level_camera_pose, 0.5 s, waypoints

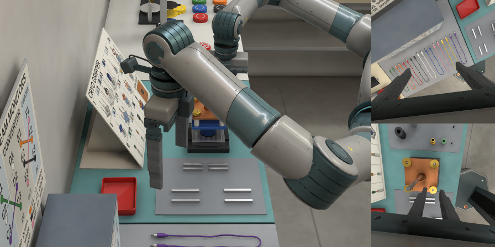R 123 1025 1559, 0 100 0, 100 0 -8, 34. L -24 767 955, 0 100 0, 34 0 94, 128. Base. Camera 1979, 1 58 82, 100 -1 0
R531756640500600500600500492034 L494692489500600500534500594128 B500500500

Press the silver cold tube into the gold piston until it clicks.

R530727642500600500600500492037
